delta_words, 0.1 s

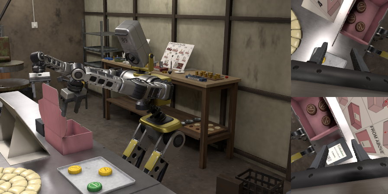R -564 468 1846, 12 94 -31, -93 0 -36, 60. L -344 468 1531, -26 94 23, 66 0 75, 60. Base. Camera 703, 0 25 97, 100 0 0

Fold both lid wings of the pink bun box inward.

R right 1 down 11 near 5 tipaway 0 L left 4 down 11 away 2 tipaway 0 B500500500
